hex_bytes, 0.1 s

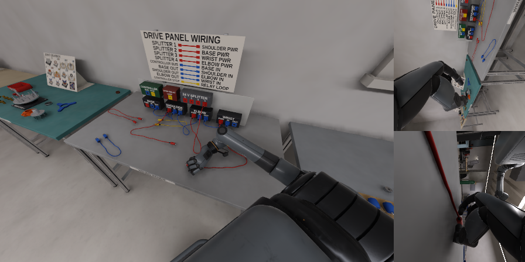R -37 591 360, -76 63 13, -31 -18 -93, 11, tips 17 27 107, 26 65 108, 6 44 75, -13 40 66. L -575 312 117, -69 64 35, -31 19 -93, 15, tips 17 -24 123, 25 -69 125, 6 -44 75, -13 -40 66. Base. Head -31 44. Camera 597, 0 69 72, 100 0 0

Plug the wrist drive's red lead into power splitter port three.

800800800800800800F0780081B7FF8007E77FE800800800800800800800800800800800800D6B800800800800800800800800800800800800800800800800800
